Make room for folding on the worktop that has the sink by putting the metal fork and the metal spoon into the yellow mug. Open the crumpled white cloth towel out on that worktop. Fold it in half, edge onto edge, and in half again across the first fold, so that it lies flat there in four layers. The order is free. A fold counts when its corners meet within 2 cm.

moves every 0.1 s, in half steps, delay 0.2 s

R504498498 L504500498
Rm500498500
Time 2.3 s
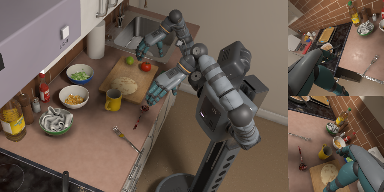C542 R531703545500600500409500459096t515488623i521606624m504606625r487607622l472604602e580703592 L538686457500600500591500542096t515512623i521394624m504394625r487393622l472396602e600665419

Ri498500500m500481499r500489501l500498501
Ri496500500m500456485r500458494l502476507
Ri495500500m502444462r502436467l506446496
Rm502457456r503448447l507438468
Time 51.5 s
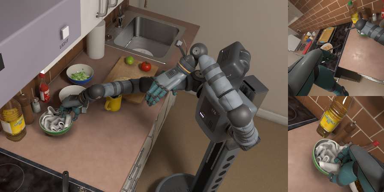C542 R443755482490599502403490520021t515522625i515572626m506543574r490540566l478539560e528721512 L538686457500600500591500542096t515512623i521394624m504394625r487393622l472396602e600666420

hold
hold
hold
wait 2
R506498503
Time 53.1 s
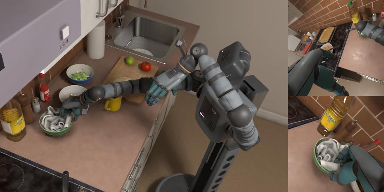C542 R443756482490599502403490520016t515526624i516569625m506543574r490540566l479539559e528722513 L538686457500600500591500542096t515512623i521394624m504394625r487393622l472396602e600666420

Rt500504500i500495500
Rt500504500i500495500
Rt500504500i500495500
Rt499505500i500495500
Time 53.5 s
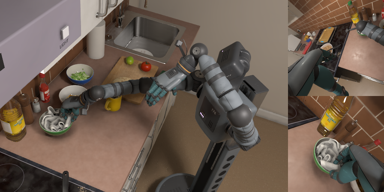C542 R443756482490599502403490520008t515531625i516564626m506543574r490540566l479539559e528722513 L538686457500600500591500542096t515512623i521394624m504394625r487393622l472396602e600666420

Ri500495500
Rt500505500i501495500
Rt500505500i501494500
Rt500505500i501494500
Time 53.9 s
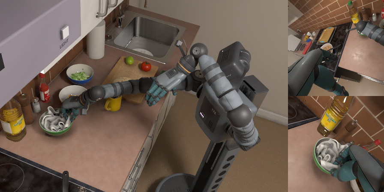C542 R443756482490599502403490520000t515536625i516558626m506543574r490540566l479539559e528722513 L538686457500600500591500542096t515512623i521394624m504394625r487393622l472396602e600666420

Rt500506499i501493499
Rt500508499i501492498
Rt500507499i500494499
Rt501516495i502484495m500500498r500500498l500500499
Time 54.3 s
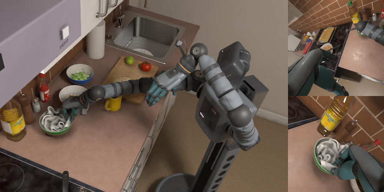C542 R443756482490599502403490520000t515537626i516555627m506543574r490540566l479539559e528722513 L538686457500600500591500542096t515512623i521394624m504394625r487393622l472396602e600666420

Rt503526489i505473489m500500497r500500497l500500497
Rt504534484i507466483m500500497
Rm500500497r500500497
Rm500500497r500500497l501501497
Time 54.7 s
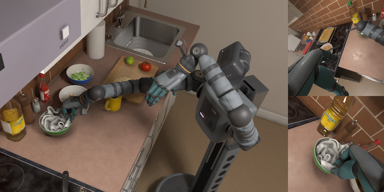C542 R443756482490599502403490520000t515538626i516554626m506543572r490540564l479539558e528722513 L538686457500600500591500542096t515512623i521394624m504394625r487393622l472396602e600666420

Rm500500497
Rm500500497r500500497
Rm500500497r500500497l500500498
R505492502m500500497l500500498
R505482502501500502500m500500497r500501498l500500498
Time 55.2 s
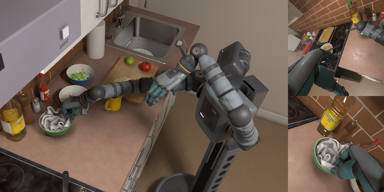C542 R443756482490599502403490520000t515538626i516554626m506544568r490540560l479540554e528722513 L538686457500600500591500542096t515512623i521394624m504394625r487393622l472396602e600666420

R504474500m500500497l500501498
R503470501500500504500m500501498r499501499
R505466502500500504500r499501499
R505460502501500506500m500501499l500501499
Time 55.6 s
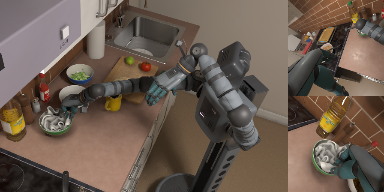C542 R442752482489599502403489520000t515538626i516554626m506544564r491541558l479540552e528721513 L538686457500600500591500542096t515512623i521394624m504394625r487393622l472396602e600666420

R505452502502498508500r500501499
R507442501502496512500r500501499
R511434499502494517500e496488522
R512432498503492519500r500502499e495482525
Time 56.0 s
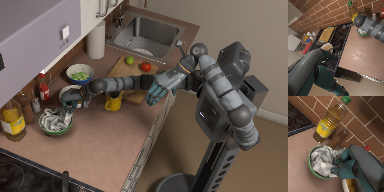C542 R442743482483599503403483519000t515538626i516554626m506545563r490541557l478542551e528718514 L538686457500600500591500542096t515512623i521394624m504394625r487393622l472396602e600666420

R512432498503492519500e497482520
R512430498501492520500e499490514
R514430497501492520500e499492512
R518428495501492520500e500486513
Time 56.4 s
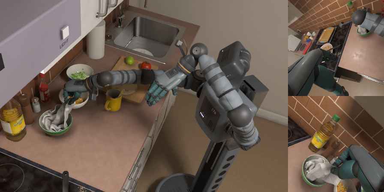C542 R443727482469595503406469513000t515539625i516554626m506545563r490543556l478542550e527715520 L538686457500600500591500541096t515512623i521394624m504394625r487393622l472396602e600665420

R520426491497490520500
R524428489497488520500
R526428489496488522500
R530430488493488522500
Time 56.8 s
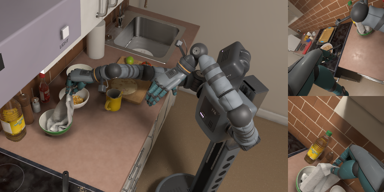C542 R446711480455589500411455507000t515539625i516554626m506545563r490543556l478542550e527712525 L538686457500600500591500542096t515512623i521394624m504394625r487393622l472396602e600665420

R532434487494488519500
R533436485494488519500
R533438482493486517500
R536444483493488513500
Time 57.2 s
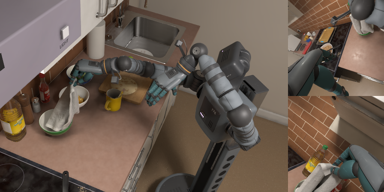C542 R451696477442581492419441501000t515539625i516554626m506545563r490543556l478542550e527711529 L538686457500600500591500542096t515512623i521394624m504394625r487393622l472396602e600666420

R538448482494488510500t503532485e503484505
R539454479495488507500
R541458480494490506500
R542462477494490506500
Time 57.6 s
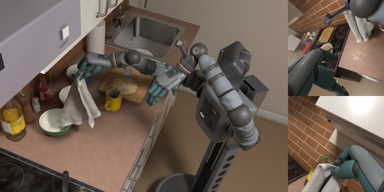C542 R458683473435574482425434496000t515539625i516554626m506545563r490543556l478542550e528708531 L538686457500600500591500541096t515512623i521394624m504394625r487393622l472396602e600665420

R541462478493488504500
R541464478494488501500
R538468482496490502500
R533474485496494502500
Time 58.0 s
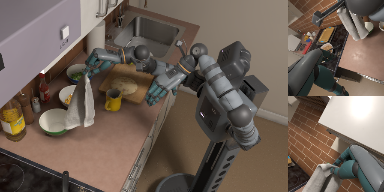C542 R467675468435571473428431494000t515539625i516554626m506545563r490543556l478542550e528705530 L538686457500600500591500542096t515512623i521394624m504394625r487393622l472396602e600665419

R521482489496496502500
hold
hold
hold
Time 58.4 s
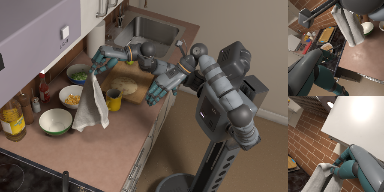C542 R472670465436570468429430492000t515539625i516554626m506545563r490543556l478542550e529703528 L538686457500600500591500542096t515512623i521394624m504394625r487393622l472396602e600665419

R504500500
hold
hold
hold
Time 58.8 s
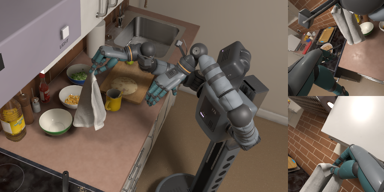C542 R472670465436570468429430492000t515539625i516554626m506545563r490543556l478542550e529703528 L538686457500600500591500542096t515512623i521394624m504394625r487393622l472396602e600665419

hold
hold
hold
hold
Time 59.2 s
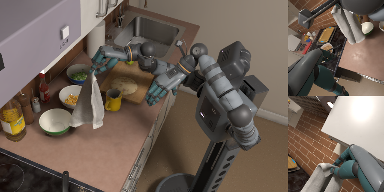C542 R472670465436570468429430492000t515539625i516554626m506545563r490543556l478542550e529703528 L538686457500600500591500541096t515512623i521394624m504394625r487393622l472396602e600665419

hold
hold
hold
hold
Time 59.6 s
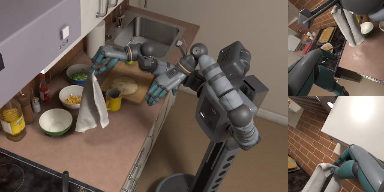C542 R472670465436570468429430492000t515539625i516554626m506545563r490543556l478542550e529703528 L538686457500600500591500542096t515512623i521394624m504394625r487393622l472396602e600665419

hold
hold
hold
hold
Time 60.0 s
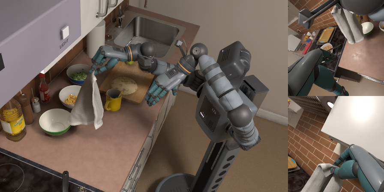C542 R472670465436570468429430492000t515539625i516554626m506545563r490543556l478542550e529703528 L538686457500600500591500542096t515512623i521394624m504394625r487393622l472396602e600665419

hold
hold
hold
hold
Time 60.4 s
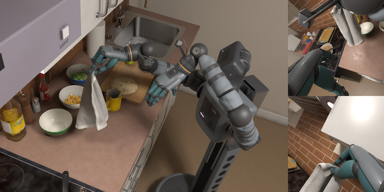C542 R472670465436570468429430492000t515539625i516554626m506545563r490543556l478542550e529703528 L538686457500600500591500542096t515512623i521394624m504394625r487393622l472396602e600665419

hold
hold
hold
hold
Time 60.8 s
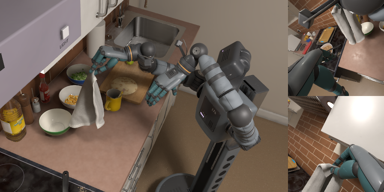C542 R472670465436570468429430492000t515539625i516554626m506545563r490543556l478542550e529703528 L538686457500600500591500542096t515512623i521394624m504394625r487393622l472396602e600665419

hold
hold
hold
hold
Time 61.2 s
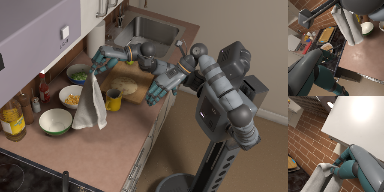C542 R472670465436570468429430492000t515539625i516554626m506545563r490543556l478542550e529703528 L538686457500600500591500542096t515512623i521394624m504394625r487393622l472396602e600665419

hold
hold
hold
hold
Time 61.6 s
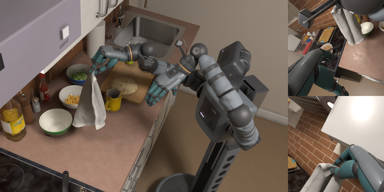C542 R472670465436570468429430492000t515539625i516554626m506545563r490543556l478542550e529703528 L538686457500600500591500542096t515512623i521394624m504394625r487393622l472396602e600665419

hold
hold
hold
hold
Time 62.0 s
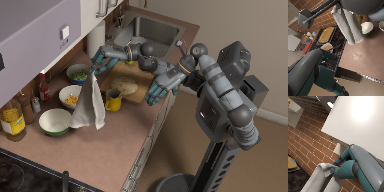C542 R472670465436570468429430492000t515539625i516554626m506545563r490543556l478542550e529703528 L538686457500600500591500542096t515512623i521394624m504394625r487393622l472396602e600665419

hold
hold
hold
hold
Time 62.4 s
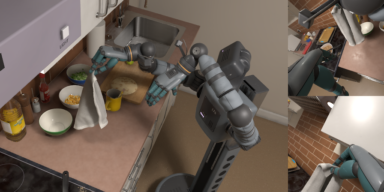C542 R472670465436570468429430492000t515539625i516554626m506545563r490543556l478542550e529703528 L538686457500600500591500542096t515512623i521394624m504394625r487393622l472396602e600665419

hold
hold
hold
hold
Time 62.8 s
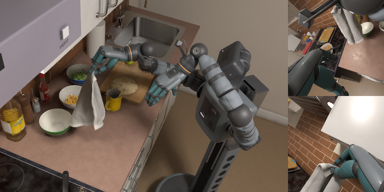C542 R472670465436570468429430492000t515539625i516554626m506545563r490543556l478542550e529703528 L538686457500600500591500542096t515512623i521394624m504394625r487393622l472396602e600665419

hold
hold
hold
hold
